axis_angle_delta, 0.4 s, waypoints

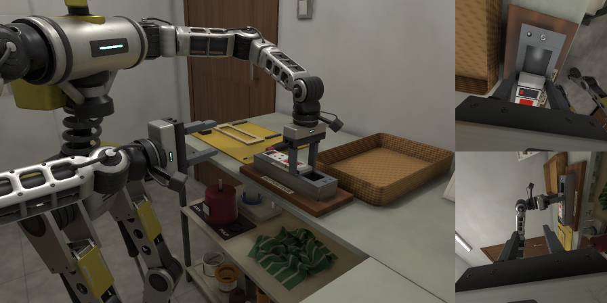R 358 -44 1030, 46 89 0, 0 0 -100, 48. L 509 222 876, 0 0 -100, -58 -81 0, 62. Base. Camera 611 -598 1246, -34 86 -37, 93 36 -2

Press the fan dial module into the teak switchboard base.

right position: 0.0 0.0 0.0; rotation: 0.55 -0.36 0.76 0.1
left position: -2.9 2.3 2.4
base: 0.0 0.0 0.0
